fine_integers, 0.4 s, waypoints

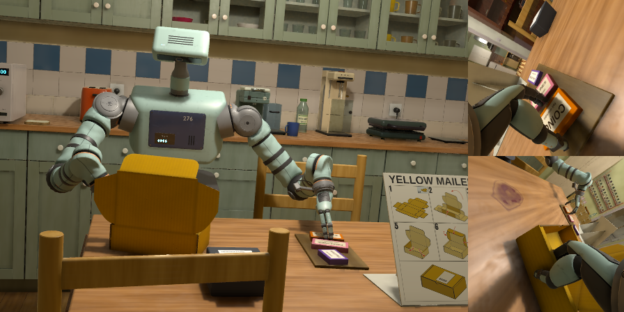R 564 -133 36, 19 2 -98, -9 100 0, 2, tips 18 33 103, 18 50 106, 4 46 104. L 480 449 33, 4 23 -97, -99 16 0, 71, tips 12 3 105, 18 -81 105, 3 -81 105. Base. Camera 2028 -8 460, -98 11 -14, 10 99 8
56408,-13300,3571,-1339,29470,172,199,1779,3339,10337,1829,5001,10580,378,4596,10362,47988,44928,3319,-19191,22489,2192,7145,1225,274,10450,1785,-8122,10547,330,-8139,10502,0,0,0

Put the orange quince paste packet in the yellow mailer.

56403,-13307,3570,-1349,29474,185,0,1429,5938,8936,1625,2889,9584,401,3978,10045,47973,44959,2299,-19186,22490,2196,7101,1228,275,10452,1781,-8135,10545,333,-8153,10503,1,17,-2
